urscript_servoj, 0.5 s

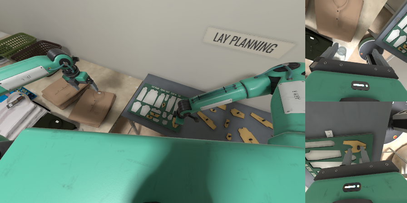R joints 83 33 -129 120 59 -57 -157, 387 -150 56, 0 0 -100, -97 25 0, 28. L joints 69 77 -77 113 -97 85 -144, 485 439 249, 0 0 -100, 0 -100 0, 110. Torso joints 820. Base. Camera 123 7 746, 52 4 -86, 7 -100 0
servoj([1.4421, 0.5795, -2.2552, 2.0874, 1.0343, -1.0032, -2.7481]) # right
rq_move(191) # right
servoj([1.1969, 1.3504, -1.3392, 1.9766, -1.6986, 1.4777, -2.5185]) # left
rq_move(0) # left
set_torso([0.820])
set_base([0.000, 0.000, 0.0000])

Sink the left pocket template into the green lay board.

servoj([1.4222, 0.7221, -2.1544, 2.0013, 1.1360, -1.0158, -2.4053]) # right
rq_move(184) # right
set_base([0.000, 0.000, 0.0003])
